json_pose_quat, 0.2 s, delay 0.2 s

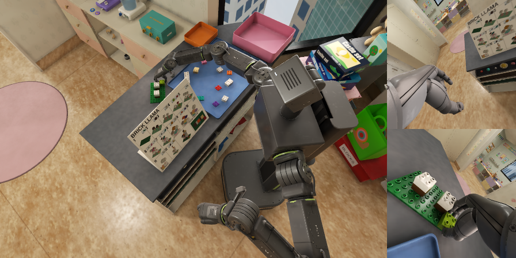R 586 -546 24, 0 -1 -100, 100 -4 0, 26, tips 11 18 104, 19 57 105, 5 57 105, -8 36 47, -18 35 43. L 380 301 329, 0 0 -100, -97 26 0, 30, tips 13 -10 104, 12 -69 105, 5 -37 63, -8 -34 55, -17 -32 50. Base. Camera 397 388 1157, 1 -45 -89, -99 9 -6
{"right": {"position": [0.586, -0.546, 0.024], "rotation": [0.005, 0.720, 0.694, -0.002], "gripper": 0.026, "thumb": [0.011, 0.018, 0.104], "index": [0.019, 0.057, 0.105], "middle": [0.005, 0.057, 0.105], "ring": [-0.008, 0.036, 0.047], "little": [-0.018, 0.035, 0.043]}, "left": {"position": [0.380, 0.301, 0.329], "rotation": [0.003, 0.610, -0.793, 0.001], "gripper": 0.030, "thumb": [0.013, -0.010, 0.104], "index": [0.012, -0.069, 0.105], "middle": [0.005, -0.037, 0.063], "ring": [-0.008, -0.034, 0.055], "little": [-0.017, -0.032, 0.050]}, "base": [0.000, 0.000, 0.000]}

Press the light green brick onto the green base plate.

{"right": {"position": [0.586, -0.545, 0.038], "rotation": [0.002, 0.720, 0.694, -0.004], "gripper": 0.031, "thumb": [0.011, 0.015, 0.104], "index": [0.020, 0.059, 0.106], "middle": [0.005, 0.059, 0.105], "ring": [-0.008, 0.035, 0.047]}, "left": {"position": [0.381, 0.299, 0.329], "thumb": [0.012, -0.010, 0.105], "ring": [-0.008, -0.034, 0.054]}}
